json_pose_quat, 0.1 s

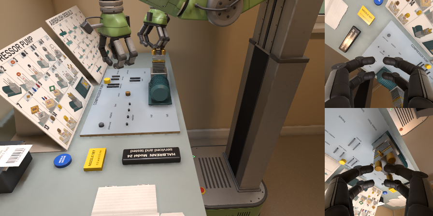R 390 -42 996, 17 22 -96, -79 61 0, 20, tips 18 -18 131, 18 18 131, -18 18 131, -18 -18 131. L 490 239 1034, 0 0 -100, 65 -76 0, 15, tips 19 15 131, 18 -16 131, -18 -15 130, -18 15 130. Base. Camera 389 846 1278, -4 -83 -55, -100 5 0
{"right": {"position": [0.390, -0.042, 0.996], "rotation": [0.125, -0.436, 0.889, 0.060], "gripper": 0.020, "thumb": [0.018, -0.018, 0.131], "index": [0.018, 0.018, 0.131], "middle": [-0.018, 0.018, 0.131], "ring": [-0.018, -0.018, 0.131]}, "left": {"position": [0.490, 0.239, 1.034], "rotation": [0.000, -0.939, -0.345, 0.000], "gripper": 0.015, "thumb": [0.019, 0.015, 0.131], "index": [0.018, -0.016, 0.131], "middle": [-0.018, -0.015, 0.130], "ring": [-0.018, 0.015, 0.130]}, "base": [0.000, 0.000, 0.000]}

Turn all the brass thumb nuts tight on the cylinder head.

{"right": {"gripper": 0.011, "thumb": [0.018, -0.013, 0.131], "index": [0.018, 0.013, 0.131], "middle": [-0.018, 0.013, 0.131], "ring": [-0.018, -0.013, 0.131]}}
